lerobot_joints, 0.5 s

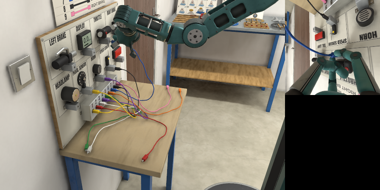R joints -9 48 61 -48 -108 -6, 708 -77 1144, 66 -54 -52, 75 45 48, 21, tips 0 28 103, 12 7 149, -12 7 149. Torso joints 816. Base. Camera 273 970 1511, 25 -83 -50, -96 -29 0
{"j1.pos": -8.7, "j2.pos": 47.9, "j3.pos": 60.8, "j4.pos": -47.6, "j5.pos": -108.0, "j6.pos": -6.3, "grip.pos": 14, "thumb_x.pos": 0.0, "thumb_y.pos": 28.4, "thumb_z.pos": 103.5, "index_x.pos": 12.0, "index_y.pos": 6.9, "index_z.pos": 149.1, "middle_x.pos": -12.2, "middle_y.pos": 7.0, "middle_z.pos": 149.5, "t1.pos": 816.3, "forward.pos": 0.0, "left.pos": 0.0, "turn_left.pos": 0.0}

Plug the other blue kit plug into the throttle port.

{"j1.pos": -8.7, "j2.pos": 49.6, "j3.pos": 58.4, "j4.pos": -47.4, "j5.pos": -108.2, "j6.pos": -5.8, "grip.pos": 4, "thumb_x.pos": 0.0, "thumb_y.pos": 28.4, "thumb_z.pos": 103.5, "index_x.pos": -0.4, "index_y.pos": -0.7, "index_z.pos": 141.4, "middle_x.pos": 0.4, "middle_y.pos": -0.7, "middle_z.pos": 141.7, "t1.pos": 816.3, "forward.pos": -0.1, "left.pos": 0.0, "turn_left.pos": 0.0}
